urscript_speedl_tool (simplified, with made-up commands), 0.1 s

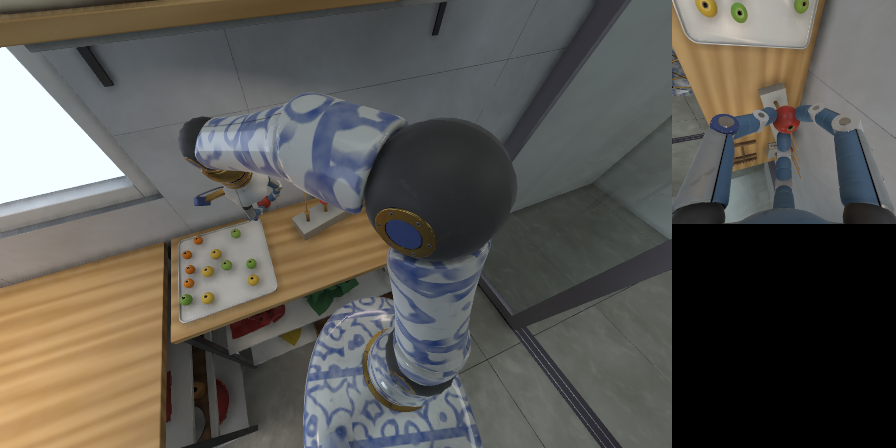R -180 456 395, 2 93 37, 7 -37 93, 26, tips 0 -18 146, 20 11 146, -20 11 146. Base. Camera 698, 0 81 58, 100 0 0

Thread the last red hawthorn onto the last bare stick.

speedl(in_tool([-0.151, 0.190, 0.029, 0.05, -0.09, 0.38]), a=5)
rq_move(234)
set_thumb([0.000, 0.000, 0.000])
set_index([0.000, 0.000, 0.000])
set_middle([0.000, 0.000, 0.000])
set_base([0.000, 0.000, 0.00])
